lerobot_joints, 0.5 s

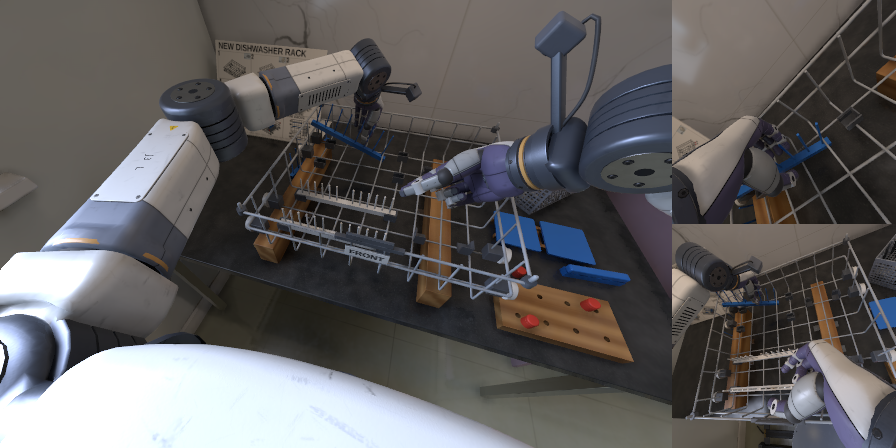R joints 86 47 -62 132 83 -76 128, 415 -19 259, -14 81 -57, 84 -20 -50, 27, tips 16 18 125, 15 76 126, 7 43 74, -10 40 66, -21 39 60. L joints 93 18 -90 60 66 -70 39, 740 109 137, -6 12 -99, -99 8 7, 31, tips 15 -23 124, 21 -69 125, 4 -69 125, -13 -70 121, -28 -72 109. Torso joints 565. Base. Camera 122 21 510, 59 17 -79, 28 -96 0
{"right_j1.pos": 85.6, "right_j2.pos": 46.8, "right_j3.pos": -61.7, "right_j4.pos": 132.3, "right_j5.pos": 82.9, "right_j6.pos": -75.8, "right_j7.pos": 128.0, "right_grip.pos": 28, "right_thumb_x.pos": 15.5, "right_thumb_y.pos": 17.6, "right_thumb_z.pos": 124.6, "right_index_x.pos": 15.1, "right_index_y.pos": 76.2, "right_index_z.pos": 125.7, "right_middle_x.pos": 6.6, "right_middle_y.pos": 43.1, "right_middle_z.pos": 74.2, "right_ring_x.pos": -10.2, "right_ring_y.pos": 40.2, "right_ring_z.pos": 66.0, "right_little_x.pos": -21.3, "right_little_y.pos": 39.0, "right_little_z.pos": 59.7, "left_j1.pos": 93.3, "left_j2.pos": 17.6, "left_j3.pos": -89.9, "left_j4.pos": 59.9, "left_j5.pos": 66.5, "left_j6.pos": -70.3, "left_j7.pos": 39.4, "left_grip.pos": 32, "left_thumb_x.pos": 15.1, "left_thumb_y.pos": -23.5, "left_thumb_z.pos": 124.4, "left_index_x.pos": 20.6, "left_index_y.pos": -69.1, "left_index_z.pos": 125.1, "left_middle_x.pos": 4.2, "left_middle_y.pos": -69.4, "left_middle_z.pos": 125.1, "left_ring_x.pos": -12.7, "left_ring_y.pos": -69.8, "left_ring_z.pos": 121.2, "left_little_x.pos": -27.6, "left_little_y.pos": -72.4, "left_little_z.pos": 109.3, "t1.pos": 565.1, "forward.pos": 0.0, "left.pos": 0.0, "turn_left.pos": 0.0}

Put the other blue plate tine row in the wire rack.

{"right_j1.pos": 85.7, "right_j2.pos": 46.8, "right_j3.pos": -61.7, "right_j4.pos": 132.3, "right_j5.pos": 83.0, "right_j6.pos": -75.8, "right_j7.pos": 128.0, "right_grip.pos": 28, "right_thumb_x.pos": 15.5, "right_thumb_y.pos": 17.7, "right_thumb_z.pos": 124.6, "right_index_x.pos": 15.2, "right_index_y.pos": 76.7, "right_index_z.pos": 125.8, "right_middle_x.pos": 6.6, "right_middle_y.pos": 43.1, "right_middle_z.pos": 74.3, "right_ring_x.pos": -10.3, "right_ring_y.pos": 40.3, "right_ring_z.pos": 65.6, "right_little_x.pos": -21.0, "right_little_y.pos": 38.9, "right_little_z.pos": 59.7, "left_j1.pos": 97.8, "left_j2.pos": 12.2, "left_j3.pos": -98.7, "left_j4.pos": 58.8, "left_j5.pos": 59.9, "left_j6.pos": -77.7, "left_j7.pos": 38.9, "left_grip.pos": 32, "left_thumb_x.pos": 15.1, "left_thumb_y.pos": -23.6, "left_thumb_z.pos": 124.4, "left_index_x.pos": 20.6, "left_index_y.pos": -69.3, "left_index_z.pos": 125.1, "left_middle_x.pos": 4.1, "left_middle_y.pos": -69.1, "left_middle_z.pos": 125.0, "left_ring_x.pos": -12.6, "left_ring_y.pos": -69.8, "left_ring_z.pos": 121.1, "left_little_x.pos": -27.5, "left_little_y.pos": -72.6, "left_little_z.pos": 109.3, "t1.pos": 564.4, "forward.pos": 0.0, "left.pos": 0.0, "turn_left.pos": 0.0}
